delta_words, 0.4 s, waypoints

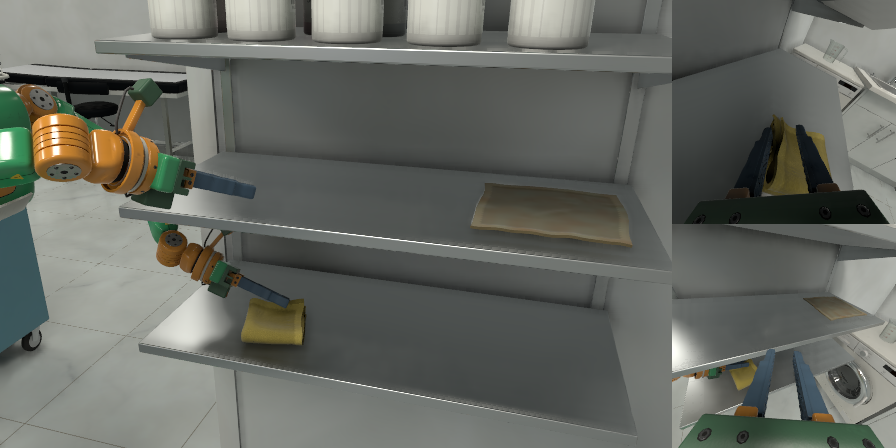R -128 240 725, 63 40 66, 73 -2 -68, 26. L -101 548 980, 90 42 -12, 9 -44 -89, 34. Camera 1451, 0 37 93, 100 0 0

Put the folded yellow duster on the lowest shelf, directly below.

R right 0 tipaway 0 L left 59 up 46 away 27 tipaway 7 tipright 24
